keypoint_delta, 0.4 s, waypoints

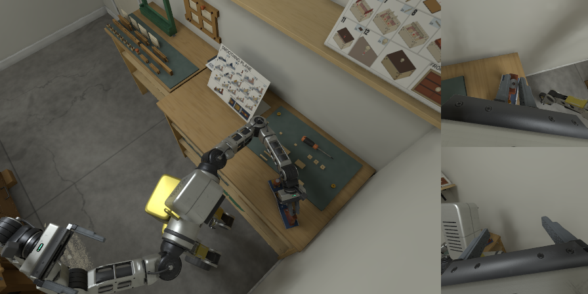R -368 638 31, 92 24 -31, -30 -7 -95, 110. L 254 1174 270, 17 77 -62, -97 0 -26, 19. Base. Camera 1321, -6 88 46, 100 7 0

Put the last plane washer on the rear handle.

L501507497505500501496500498 B500500500
